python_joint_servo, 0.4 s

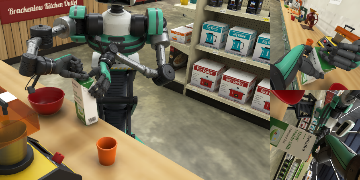R joints 99 29 -92 39 -16 114 3, 550 -123 206, 6 94 -33, -100 5 -5, 0, tips 14 39 121, 17 54 122, 7 45 63, -10 43 56, -22 42 51. L joints 52 8 -56 110 -5 -79 119, 543 -123 153, 49 -72 -49, -83 -55 -2, 83, tips 16 6 125, 23 -91 125, 6 -92 125, -11 -93 121, -28 -87 109. Torso joints 252. Camera 1513 -24 670, -88 9 -48, 7 100 5
right.servo_j([1.729, 0.503, -1.599, 0.681, -0.284, 1.992, 0.053])
right.gripper.move(0.000)
right.move_thumb(0.014, 0.039, 0.121)
right.move_index(0.017, 0.054, 0.122)
right.move_middle(0.007, 0.045, 0.063)
right.move_ring(-0.010, 0.043, 0.056)
right.move_little(-0.022, 0.042, 0.051)
left.servo_j([0.913, 0.148, -0.980, 1.914, -0.083, -1.387, 2.081])
left.gripper.move(0.083)
left.move_thumb(0.016, 0.006, 0.125)
left.move_index(0.023, -0.091, 0.125)
left.move_middle(0.006, -0.092, 0.125)
left.move_ring(-0.011, -0.093, 0.121)
left.move_little(-0.028, -0.087, 0.109)
torso.move(0.252)

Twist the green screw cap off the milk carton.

right.servo_j([1.729, 0.555, -1.595, 0.765, -0.282, 1.924, 0.079])
right.move_thumb(0.014, 0.038, 0.121)
right.move_index(0.017, 0.056, 0.123)
right.move_ring(-0.011, 0.043, 0.056)
right.move_little(-0.022, 0.042, 0.050)
left.servo_j([0.904, 0.165, -0.963, 1.925, -0.061, -1.394, 2.078])
left.gripper.move(0.067)
left.move_thumb(0.017, -0.044, 0.122)
left.move_index(0.020, -0.065, 0.123)
left.move_middle(0.004, -0.075, 0.123)
left.move_ring(-0.012, -0.088, 0.122)
left.move_little(-0.027, -0.087, 0.109)
